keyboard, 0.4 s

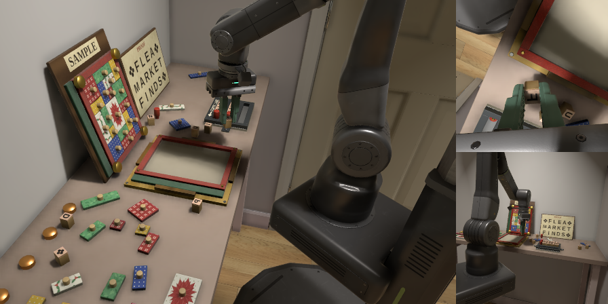R 36 476 812, 0 100 -1, -93 0 -37, 16. Camera 575, 4 58 81, 100 -7 0

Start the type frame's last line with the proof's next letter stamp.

> d29 w102 e16 x16
